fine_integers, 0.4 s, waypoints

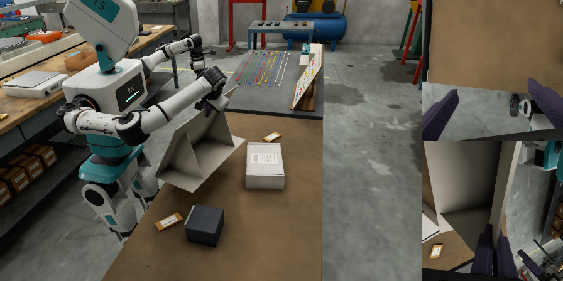R 464 14 1133, -32 53 -79, -83 24 50, 3. L 317 419 1047, 13 4 -99, 25 -97 0, 116. Base. Camera 828 -1009 1700, -28 79 -54, 95 29 -5
46438,1395,113320,-16262,24527,10106,269,31708,41884,104723,-30882,-3985,-2154,11599,0,0,0

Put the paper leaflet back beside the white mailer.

45936,7657,109880,-17871,23736,10275,0,31691,41894,104713,-30889,-3984,-2157,11599,2,5,1
